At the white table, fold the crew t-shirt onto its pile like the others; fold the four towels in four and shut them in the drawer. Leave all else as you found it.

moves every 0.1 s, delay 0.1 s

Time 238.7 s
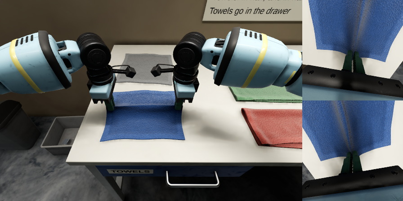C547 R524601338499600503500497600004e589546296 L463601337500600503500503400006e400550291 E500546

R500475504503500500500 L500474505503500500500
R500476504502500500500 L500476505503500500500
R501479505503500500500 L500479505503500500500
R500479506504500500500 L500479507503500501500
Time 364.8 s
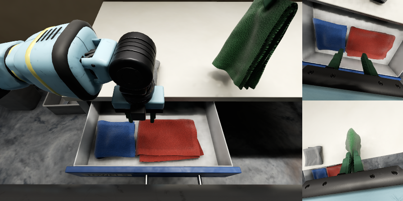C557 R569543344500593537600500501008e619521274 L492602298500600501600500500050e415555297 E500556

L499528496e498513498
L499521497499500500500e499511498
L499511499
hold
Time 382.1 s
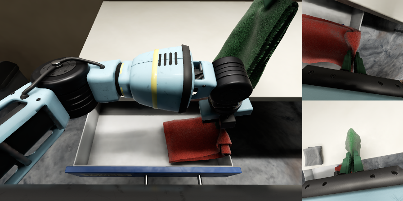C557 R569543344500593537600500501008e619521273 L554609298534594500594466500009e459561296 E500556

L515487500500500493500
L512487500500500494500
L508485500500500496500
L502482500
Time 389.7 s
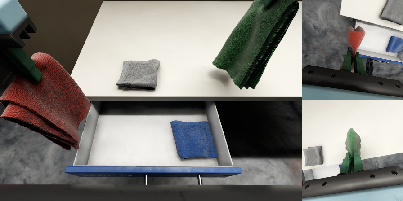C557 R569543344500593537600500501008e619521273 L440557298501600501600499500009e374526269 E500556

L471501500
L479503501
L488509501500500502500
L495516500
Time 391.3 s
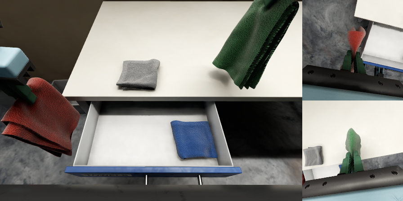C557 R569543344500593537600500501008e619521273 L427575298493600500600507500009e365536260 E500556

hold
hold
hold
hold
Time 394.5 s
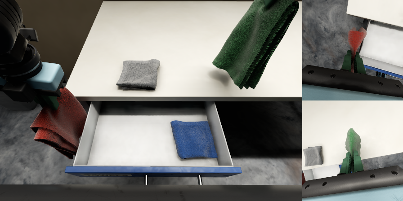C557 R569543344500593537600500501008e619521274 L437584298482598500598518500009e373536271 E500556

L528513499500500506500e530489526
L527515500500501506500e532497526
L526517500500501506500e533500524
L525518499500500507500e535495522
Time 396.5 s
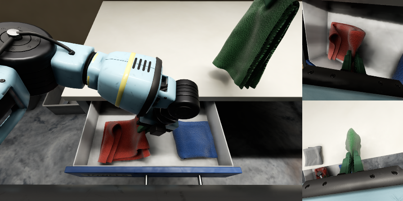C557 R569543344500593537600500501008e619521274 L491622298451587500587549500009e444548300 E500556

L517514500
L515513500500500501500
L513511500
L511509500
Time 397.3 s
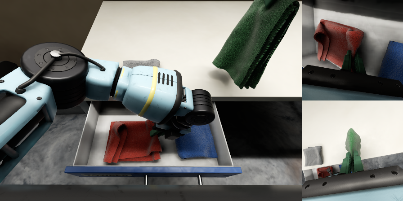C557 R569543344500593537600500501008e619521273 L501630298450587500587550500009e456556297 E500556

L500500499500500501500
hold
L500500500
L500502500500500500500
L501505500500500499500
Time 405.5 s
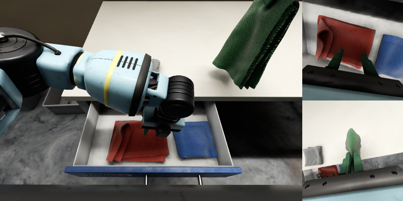C557 R569543344500593537600500501008e619521274 L500621296477597501597523500050e438550300 E500556

L471497498499500504505
L468498498500500504500
L466498498500500504505e477492498
L468498498500500504500
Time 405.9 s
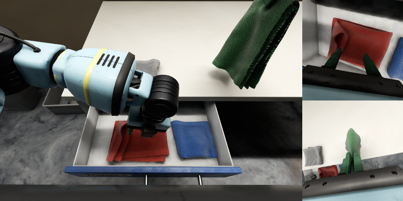C557 R569543344500593537600500501008e619521273 L488620295472596500596528500060e429548300 E500556

L471498498500500504505
L476499498500500503500
L482499499500500502500
L490499500
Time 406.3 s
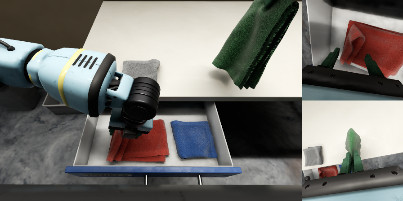C557 R569543344500593537600500501008e619521273 L475620294467594500594533500070e420546299 E500556

hold
hold
hold
hold
hold
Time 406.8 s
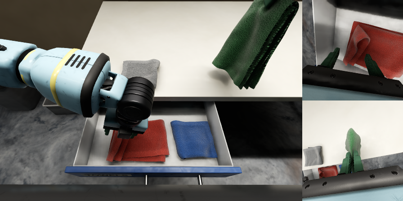C557 R569543344500593537600500501008e619521273 L473619294466594500594534500070e418546298 E500556

L500505499500500500503
L500509499500500500504
L500512499
L500514499
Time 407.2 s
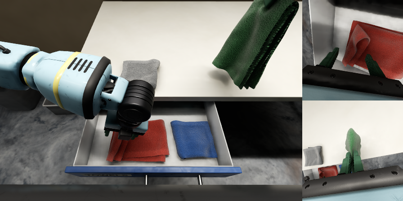C557 R569543344500593537600500501008e619521274 L473622294466594500594534500074e418547298 E500556

L499515499
L499514499500500500504
L500511499
L500509499
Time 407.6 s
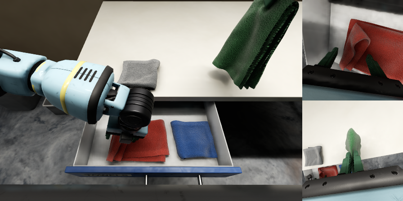C557 R569543344500593537600500501008e619521274 L472628293466594500594534500078e419551298 E500556

L500505500
hold
hold
L498500500500500500493
L497501500500500500486
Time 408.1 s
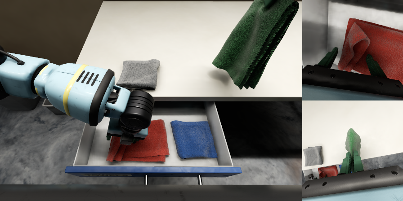C557 R569543344500593537600500501008e619521274 L472630293466594500594534500078e419552298 E500556

L496501500e498496500
L496501500500500500493
L496501500
L496502500500500500492
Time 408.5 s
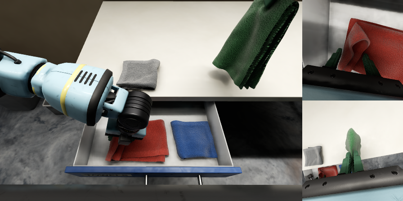C557 R569543344500593537600500501008e619521274 L471630293466594500594534500057e418551298 E500556

L496502500
L496501500500500500490
L496501500500500500490
L497501500500500500495
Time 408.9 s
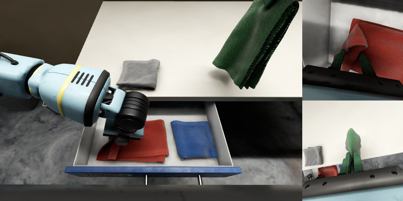C557 R569543344500593537600500501008e619521273 L469631293466594500594534500039e416552298 E500556

L497501500
L496501500500500500490
L496501500
L496502500500500500492
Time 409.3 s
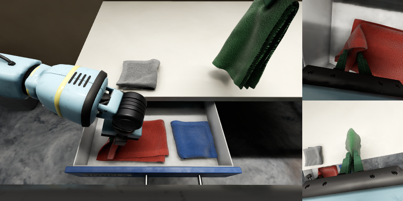C557 R569543344500593537600500501008e619521274 L468631293466594500594534500027e415552297 E500556

L496502500
L496501500500500500493
L496501500
L496501500500500500496
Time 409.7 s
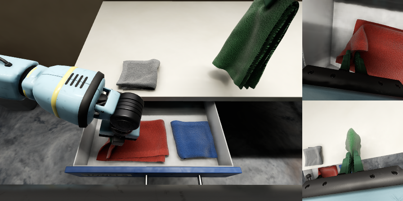C557 R569543344500593537600500501008e619521274 L466632293466594500594534500012e413552297 E500556

L496501500
L496501500
L497501500
L497501500
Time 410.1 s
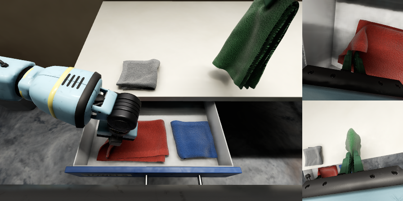C557 R569543344500593537600500501008e619521274 L464632293466594500594534500008e412552296 E500556

L498501500
hold
hold
L503494500
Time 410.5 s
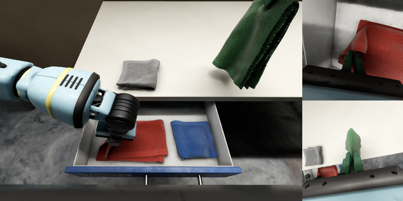C557 R569543344500593537600500501008e619521274 L463633293466594500594534500008e411552296 E500556

L507487500500500499500
L510482500500500498500
L512479499500500497500
L514476500500500497500
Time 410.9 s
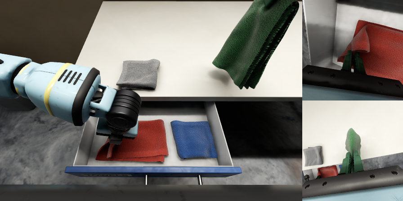C557 R569543344500593537600500501008e619521273 L466628293468595500595532500008e412550297 E500556

L516475500500500497500e505486502
L517476500500500497500e507486502
L517477500500500497500e507487502
L519478500500500496500e508489502
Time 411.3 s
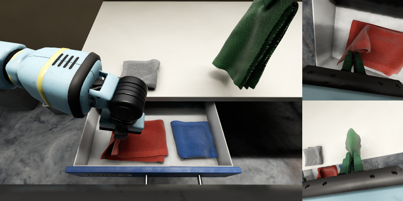C557 R569543344500593537600500501008e619521274 L473618294472596500596528500008e414545297 E500556

L521479500500500496500e510490502
L523479500500500496500e513490503
L526480500500500495500e513493503
L527481500499500495500e516492502
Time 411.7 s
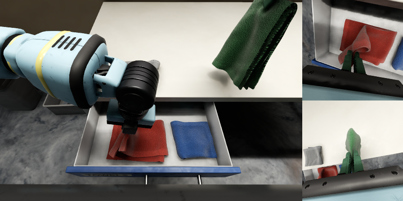C557 R569543344500593537600500501008e619521274 L482608294478598501598522500008e419540298 E500556

L528481500500500495500e516492502
L528486499500500495500e518495502
L527488500500500495500
L528489501500500495500
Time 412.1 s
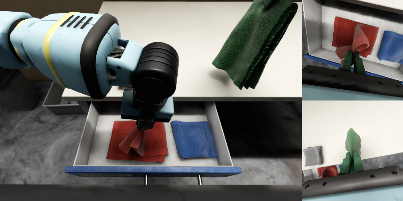C557 R569543344500593537600500501008e619522274 L494601293485599500599515500008e426537300 E500556

L528492500500500495500
L530494500500500495500
L530494500500500495500
L529495499500500495500
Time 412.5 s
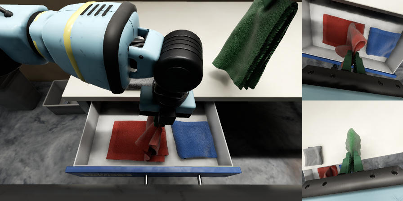C557 R569543344500593537600500501008e619522274 L506597294492600500600508500008e434537300 E500556

L526495499500500495500
L521497500500500496500
L515498500500500497500
L508498500e506496499
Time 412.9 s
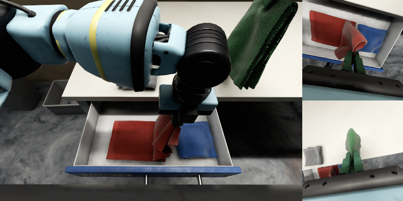C557 R569543344500593537600500501008e619522274 L517595294499600500600501500008e441538300 E500556

L503499500
hold
hold
hold
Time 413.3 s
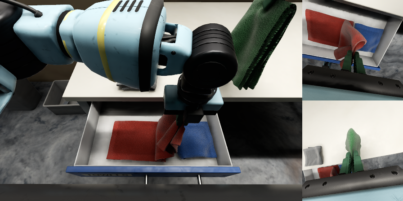C557 R569544344500593537600500501008e620522274 L520595294500600500600500500008e443538300 E500556

hold
hold
hold
hold
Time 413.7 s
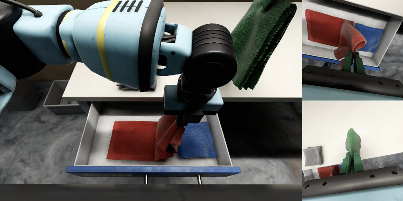C557 R569544344500593537600500501008e620522274 L520595294500600500600500500008e443538300 E500556

hold
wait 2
L503497500
L507495501
L511492501
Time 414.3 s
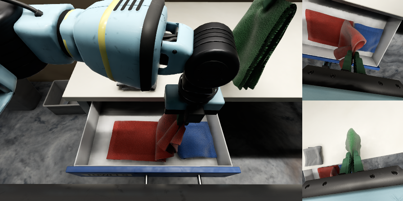C557 R569544344500593537600500501008e620522274 L520594294500600500600500500008e443537300 E500556

L512491500
L513490500
L513491501
L512493501
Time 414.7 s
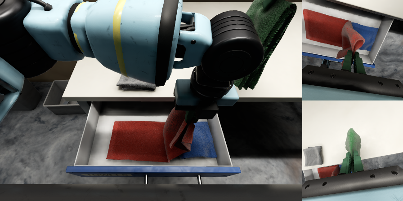C557 R569544344500593537600500501008e620522274 L526591294500600500600500500008e448536299 E500556

L510496500
L507500501
L506504501
L505508501
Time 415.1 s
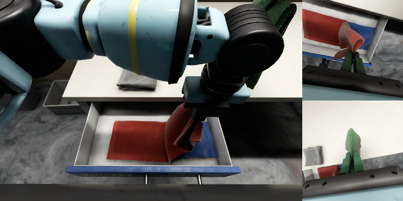C557 R569544344500593537600500501008e620522274 L529590294500600500600500500008e452535298 E500556

L504510501
L503509501
L502507500
L501504500
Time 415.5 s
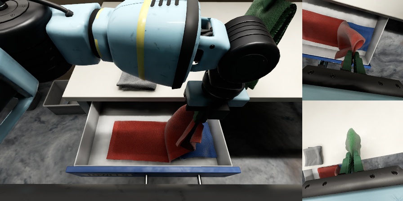C557 R569544344500593537600500501008e620522274 L531593295500600500600500500008e454537298 E500556

hold
hold
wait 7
L493500500
L485499500500500499500
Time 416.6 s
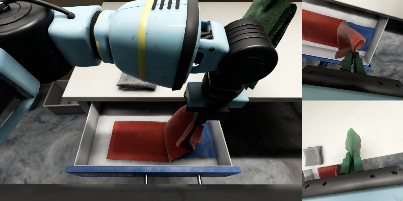C557 R569544344500593537600500501008e620522274 L531594295500600500600500500008e455538298 E500556

L478499500500500498500e476497504
L475499499
L473500499500500499500
L473501500500500498500
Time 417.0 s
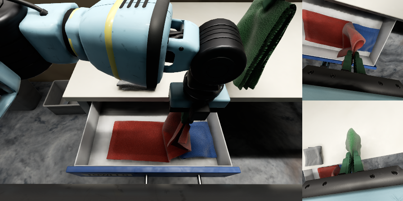C557 R569544344500593537600500501008e620522274 L521594294502600500600498500008e445537300 E500556

L474503500500500497500
L476506500500500497500
L476510500500500497500
L476514500499500497500
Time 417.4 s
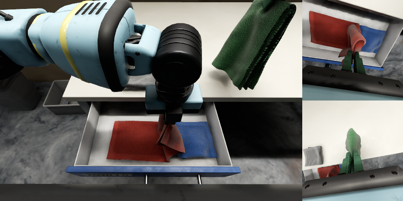C557 R569544344500593537600500501008e620522274 L510596294506600501600494500008e432539300 E500556

L476517499499500496500e468510496
L476518499500500496500
L476519499500500496500
L477519500500500496500
